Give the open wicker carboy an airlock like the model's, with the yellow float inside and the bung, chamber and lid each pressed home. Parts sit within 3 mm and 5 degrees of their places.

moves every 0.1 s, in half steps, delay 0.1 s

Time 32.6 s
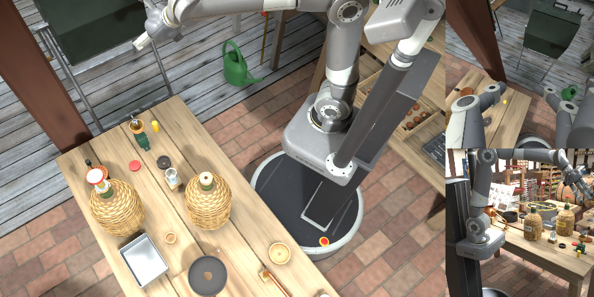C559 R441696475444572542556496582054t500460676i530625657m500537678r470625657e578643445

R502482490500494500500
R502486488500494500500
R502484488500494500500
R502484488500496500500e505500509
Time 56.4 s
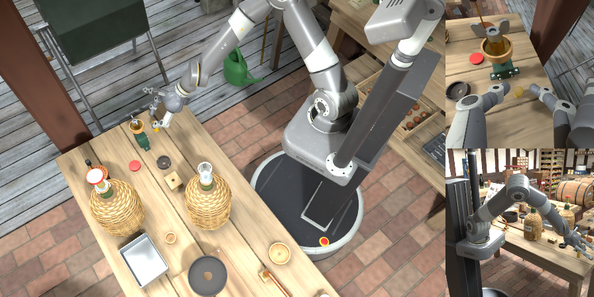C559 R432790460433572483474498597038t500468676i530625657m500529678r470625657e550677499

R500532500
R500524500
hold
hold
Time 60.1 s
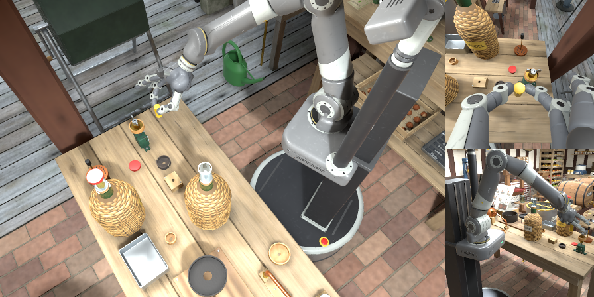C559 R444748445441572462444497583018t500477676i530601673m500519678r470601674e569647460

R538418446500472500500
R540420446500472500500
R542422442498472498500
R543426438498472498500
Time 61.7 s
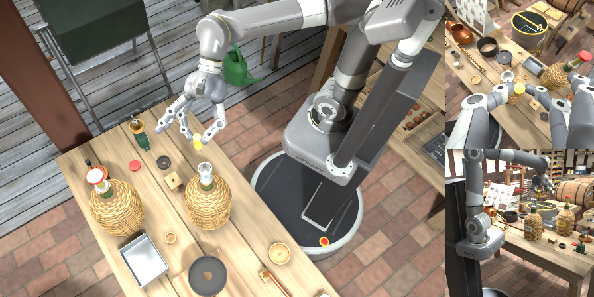C559 R482705385479572434404497528018t500477676i530601673m500519678r470601674e595641434

hold
hold
hold
hold
R504500489
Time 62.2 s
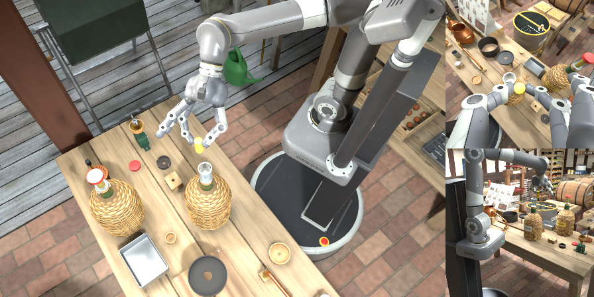C559 R483706383480572434404497526018t500477676i530601673m500519678r470601674e594641434

R508500475
R513500458
R517500450
R516504456
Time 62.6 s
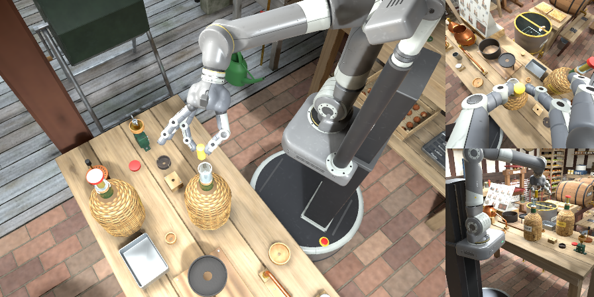C559 R485706376480572434404497526018t500477676i530601673m500519678r470601674e596641433

R512508468
R504512487
R500518498
R500522500
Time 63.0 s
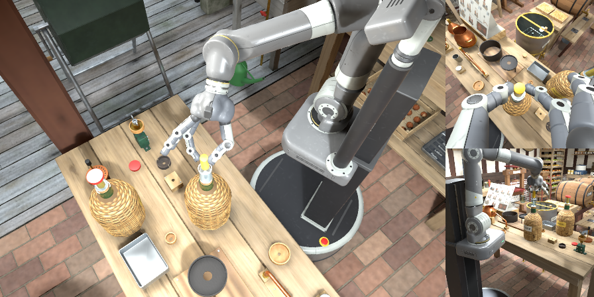C559 R487708371480572434404497526018t500477676i530601673m500519678r470601674e597642432

R500524500
R500528500
R502534500
R500532500
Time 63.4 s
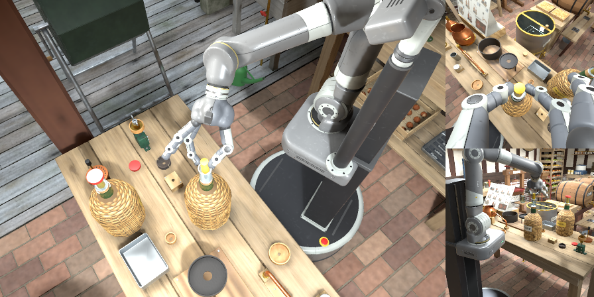C559 R487714371480572434404497526018t500477676i530601673m500519678r470601674e596641433

R500526500
R500514502500500500500
hold
R502502500
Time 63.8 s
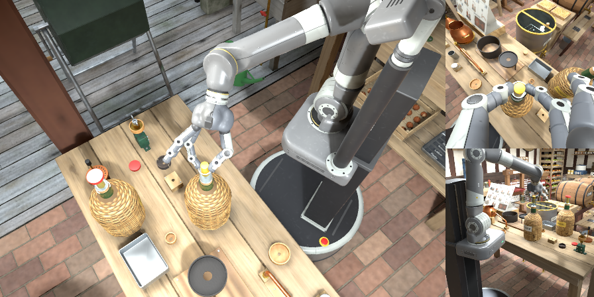C559 R487718371480572434404497526018t500477676i530601673m500519678r470601674e594641434

hold
Rt500504499i500499500m500494499
Rt500501500m500498500
Rt500499500i500501500m500501500
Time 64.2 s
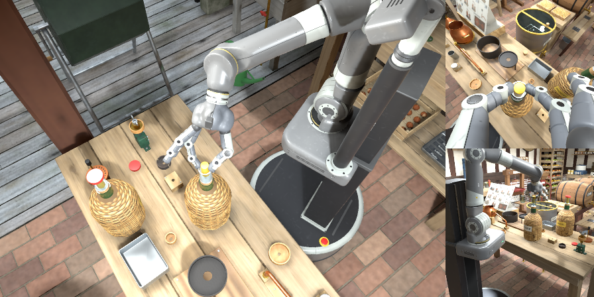C559 R487718371480572434404497526019t500477676i530600673m500519678r470601674e594641434

Rt500498500i500501500m500502500
Rt500497500m500503500
Rt500496500m500505500
Rt500495500i500511493m500508500r500511493
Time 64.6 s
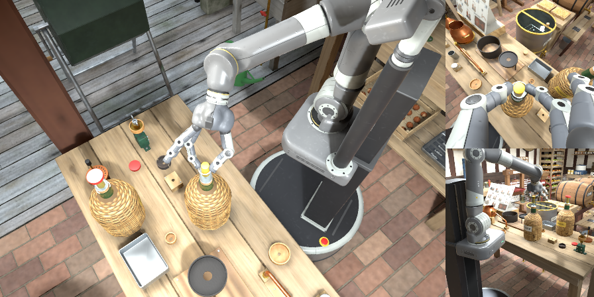C559 R487718370480572434404497526022t500474676i530602673m500520678r470601674e594641434

Rt500497500i500516490m500508501r500516490
Ri500516489r500516489
Ri500513490m500501500r500513490
Ri500508493m500499500r500509493
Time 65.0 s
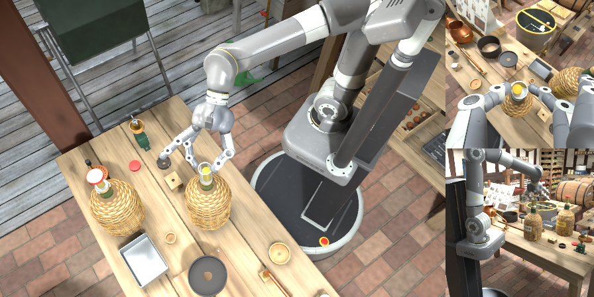C559 R487719371480572434404497526033t500471676i530617663m500528678r470616664e594641434

Ri500506495r500507495
hold
Rr500501499
hold
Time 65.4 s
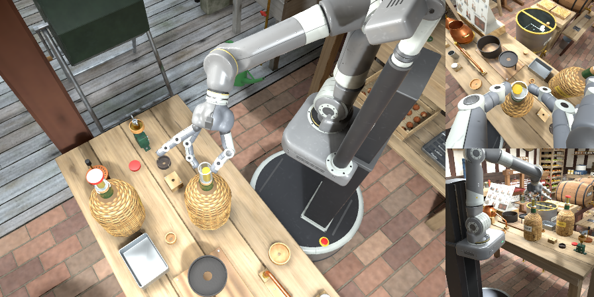C559 R487719371480572434404497526032t500471676i530624657m500527678r470624658e594641434

R500498500t500496500m500504500
R500488500t500488500m500512500r500502498
R500474500502502498500t500480500m500520500r500503497
R500456500509506495500t500475500m500525500
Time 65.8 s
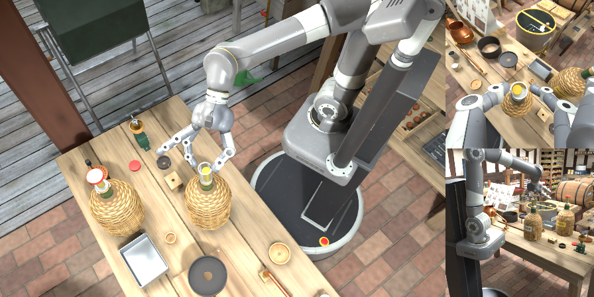C559 R487717371480572434404498527045t500465676i530624657m500533678r470622659e594641434

R498444500516512491500t500475500m500524500
R496442499522518488500
R493444503525518484500t500490499
R489446506525518484500
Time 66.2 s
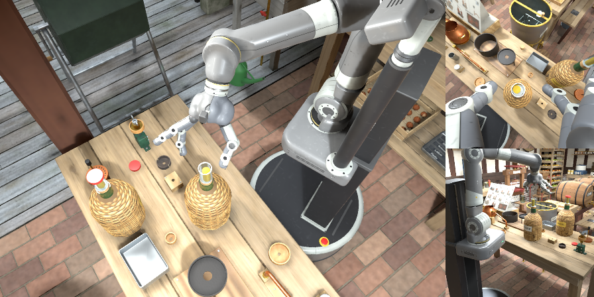C559 R486705371480582446407501537096t500440677i530624657m500559679r470622659e596642432

R484452511523518484500
R477466518523518482500
R470484523524518480500e399514554
R468510523522518479500e396520547
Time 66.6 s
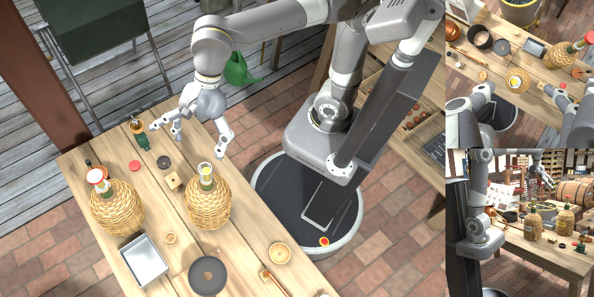C559 R483696374485592465414505550100t500437676i530624657m500560678r470622659e585642438

R473532518520518479500
R482548511520518479500
R487556506520518477500
R491558503518516477500
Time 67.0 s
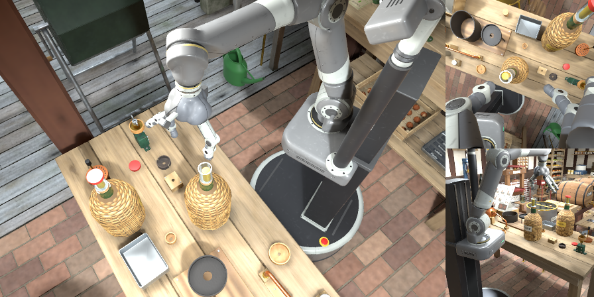C559 R477704378497598481423510563100t500437676i530624657m500561678r470622659e564647445

R494558501516512480500
R498546502510508488500
R500532500505504493500
R502514500
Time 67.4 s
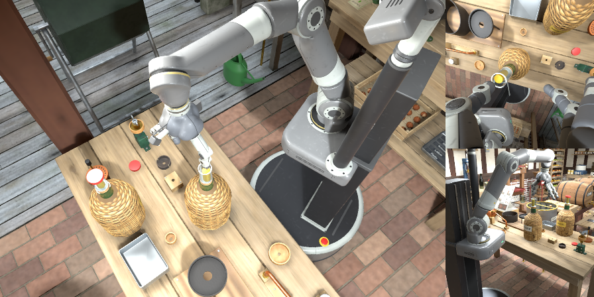C559 R476714379508599490430513571100t500437676i530624657m500561678r470622659e551652443

hold
hold
hold
hold
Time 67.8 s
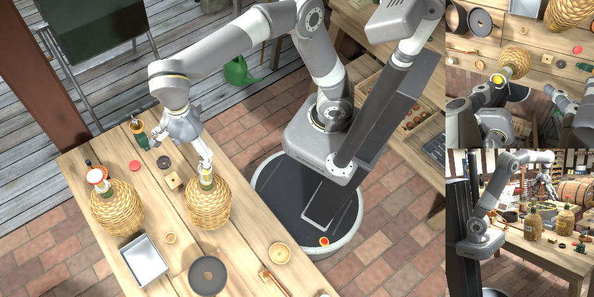C559 R477716379509599491431513571100t500437676i530624657m500561678r470622659e550653443

R498510502
R495518505
R495520505
R498518502
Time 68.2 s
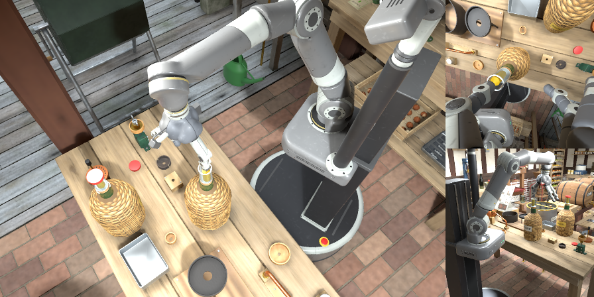C559 R476719380509599491431513571100t500437676i530624657m500561678r470622659e550653443

R500514500
R500510500
R500508500
R502506500
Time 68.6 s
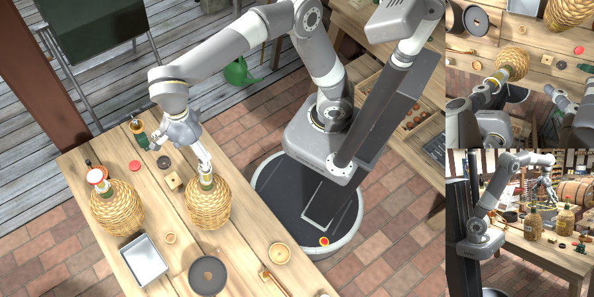C559 R476722380509599491431513571100t500437676i530624657m500560678r470622659e549653444

R502506500
R500504500
R498504502
hold
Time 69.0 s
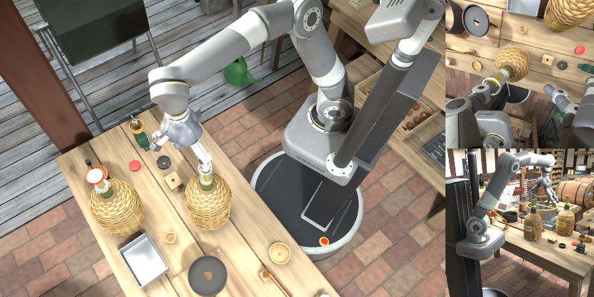C559 R476723380510599490431514571100t500437676i530624657m500561678r470622659e549653444

hold
R497502504
Rt500501501
R497502506
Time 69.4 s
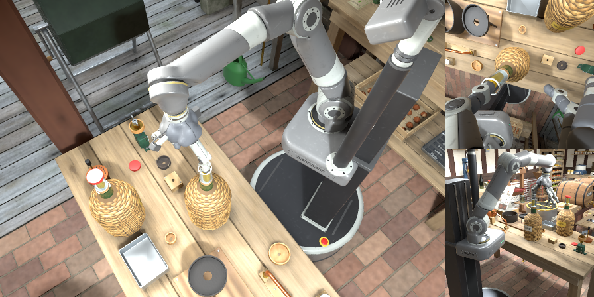C559 R475723380510599490431514571101t500436675i530624657m500561678r470622659e549654444

Rt500502501
R497502504
Rt500504500
R498502502
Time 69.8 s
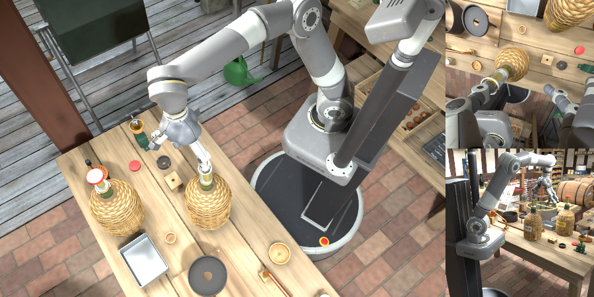C559 R475723380510599490431514571102t500435676i530624657m500561678r470622659e549654444

R498500502t500504500
R500496502t500504500
R500490502
R502484500t500502500
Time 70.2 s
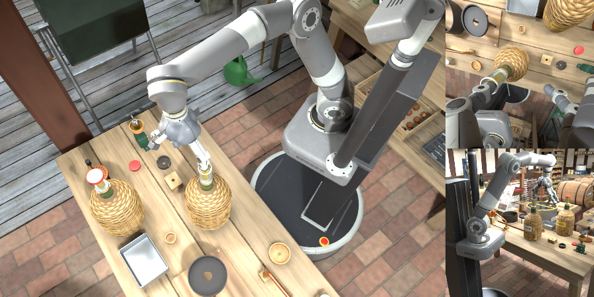C559 R475722381510599490431514571098t500439676i530624657m500560678r470622659e549654444

R505480495t500499500
R510478490t500498500
R517482483
R522488477
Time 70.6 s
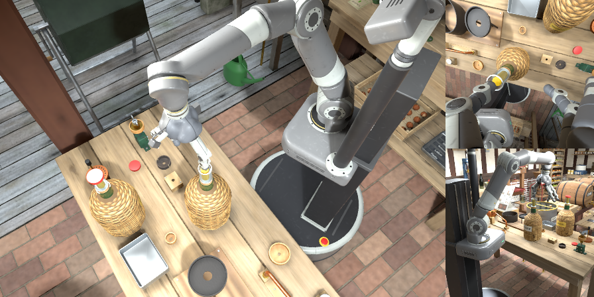C559 R476718379509599491431513571099t500439676i530624657m500561678r470622659e550653443

R522492475e507498497
R522496479e504498499
R512500490
R505500497
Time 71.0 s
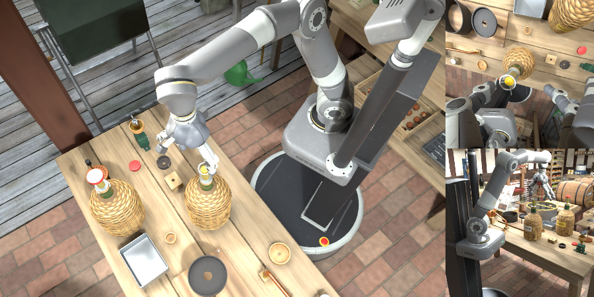C559 R481716374509599491431513571099t500438676i530624657m500560678r470622659e552652442

hold
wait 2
Rt500498500m500502500
Rt500490502m500509501
Rt500479502m500519501
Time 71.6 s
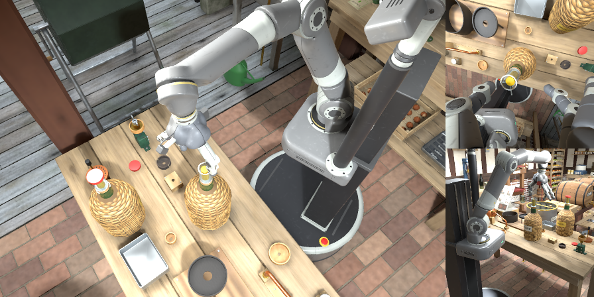C559 R481716374509599491431513571101t500437676i530624657m500561679r470622659e552652442

Rt500476501m500525500
Rt500479499m500521499
Rt500487498m500512498
Rt500493498m500504499
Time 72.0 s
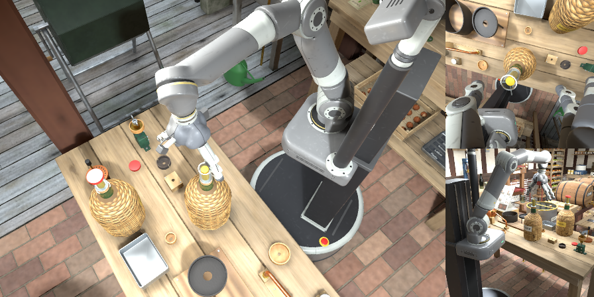C559 R481716374509599491431513571152t500412677i530624657m500589679r470622659e552652442

hold
hold
R498486500t500507500m500492500r500502498
R493472503t500512500m500488500
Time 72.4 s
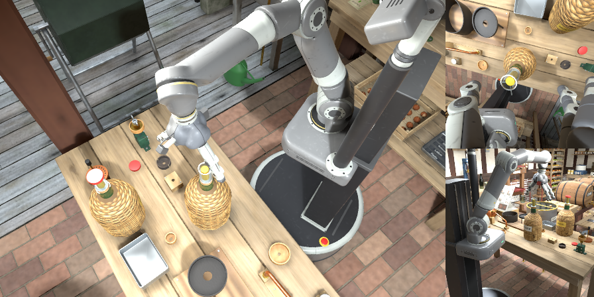C559 R481716374509599491431513571152t500408676i530624657m500590678r470622659e552652442

R477460514502498502500m500489500
R457458527502496502500t500509499m500490499r500503497
R436482540502494502500t500507499m500489499
R422512550502494502500t500507500m500489500
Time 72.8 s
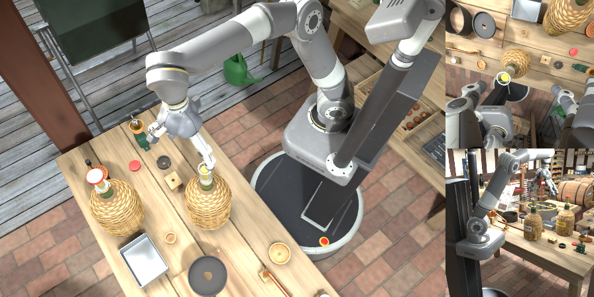C559 R474708378508599492429512570130t500421676i530624657m500575678r470621660e549654441

R420536549502494502500t500507500m500488500
R423550546501496504500t500507500m500487500
R427558544501494504500t500507500m500488500
R432564543501494504500t500508499m500488500e458534519
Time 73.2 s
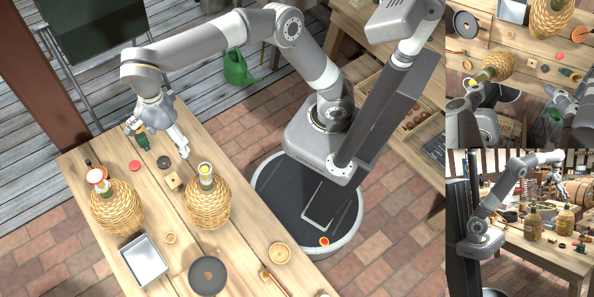C559 R457716389506600493426509567107t500429676i530624657m500560678r470621661e539660442

R436570542501494506500t500508500m500488499e460534521
R439572538501494506500t500509499m500488494
R443574537501494506500t500510500m500488489
R443576535501494504500t500510500m500494493
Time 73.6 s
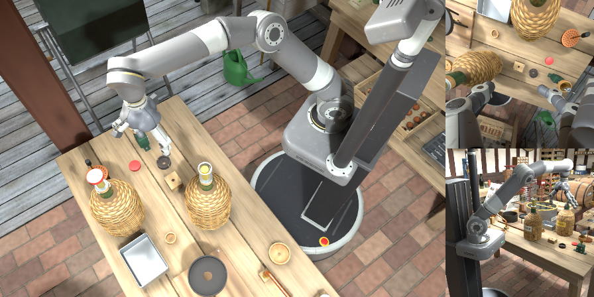C559 R443732398504600494422507563083t500438676i530624657m500544674r470621661e529668446

R445578535501494504500t500510500m500496492
R448580532501494506500t500510499m500496493
R452582530499494506500t500512492
R452584530499494506500t500512488
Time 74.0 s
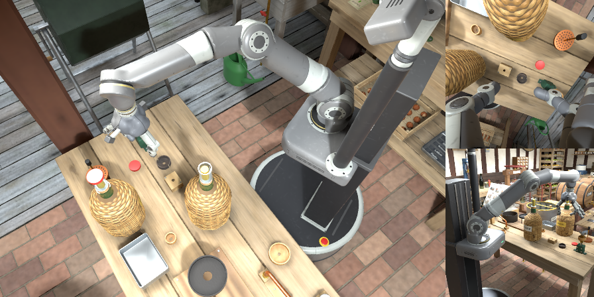C559 R431750405501600495419504559064t500449675i530624657m500536664r470621661e521677448

R454588529501494506500t500511489e468548519
R457588527501494506500t500504500i500497503m500496499r500502498
R459588525501494506500t500497503i500501500m500501500r500504496
R463590524499494504500t500500498
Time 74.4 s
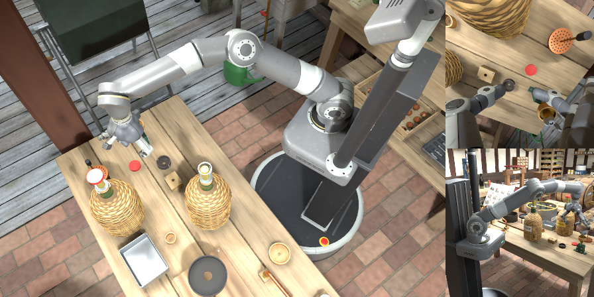C559 R422767411499600495417502555050t500461665i530624657m500535662r470620661e514688451

R466594521499494504500i500501499m500501500
R471594517501494506500t500503497i500498502m500496499r500502498
R480590513t500501496i500501499m500500501r500505496
R488582508499498504500m500501501e484540511
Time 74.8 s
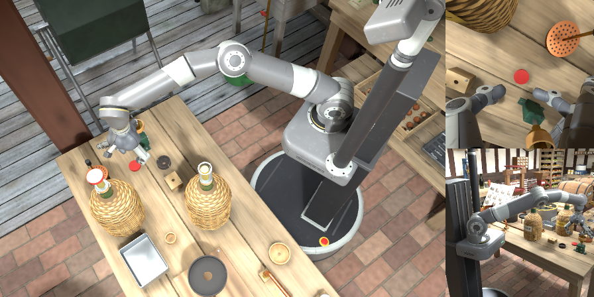C559 R413790416496600496414499551049t500462664i530623659m500534662r470619662e508700452

R493560503t500499498i500502498r500505496e490530512
R498536502t500499499r500504496e494518509
R500514500i500502498r500502498
hold
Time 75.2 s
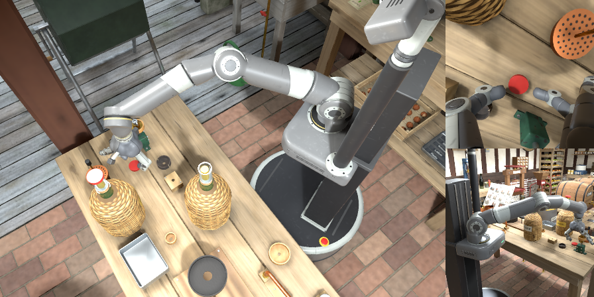C559 R412802417495600495414498550051t500461661i530623659m500535663r470624658e505707454

Ri500503497
hold
R500500500
R500506500
R500514498
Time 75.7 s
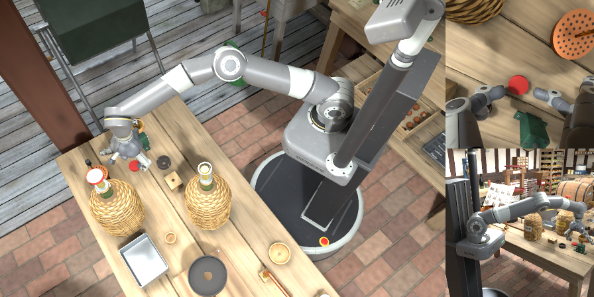C559 R412802417495600495414498550051t500461661i530622659m500535663r470625657e505708454

R500520498
R500524498
R500520500
R500514502
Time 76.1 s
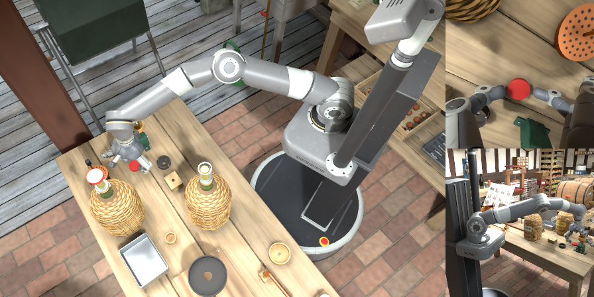C559 R412807416495600495414498550051t500461661i530622659m500535663r470625657e505710453

R500508502
hold
hold
hold
R500506498t500505497i500502498m500496497
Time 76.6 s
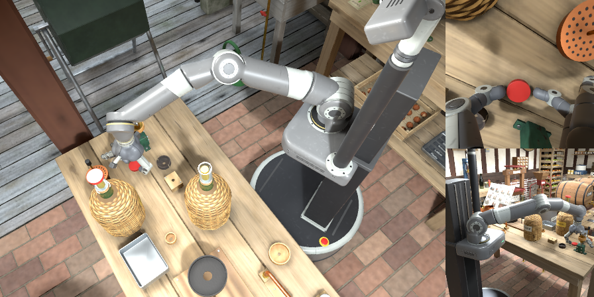C559 R412808417495600495414498550051t500461660i530622659m500535663r470625657e504711453

R500512498
Rt500505498m500496498
R498506502i500503497m500495500
Rt500498502m500499500
